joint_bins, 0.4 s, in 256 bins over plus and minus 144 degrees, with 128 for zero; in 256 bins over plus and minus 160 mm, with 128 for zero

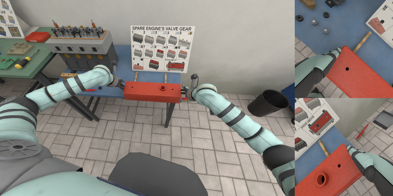R joints 47 31 -47 93 59 -62 146, 550 8 807, 12 92 -38, 58 -38 -72, 24, tips 46 87 63, 23 120 82, 4 128 86. L joints 33 65 -36 106 82 -65 153, 521 256 813, 34 -80 -50, -21 -58 78, 24, tips 46 -87 63, 23 -120 82, 4 -128 86. Torso joints 215. Base. Head 16 48. Camera 150 23 1324, 51 19 -84, 28 -96 -4

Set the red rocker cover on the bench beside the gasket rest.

128 134 130 132 134 126 126 5 128 128 128 128 128 128 128 130 127 126 135 131 129 135 129 123 0 128 128 128 128 129 129 128 129 129 128 128 128 128 128 128
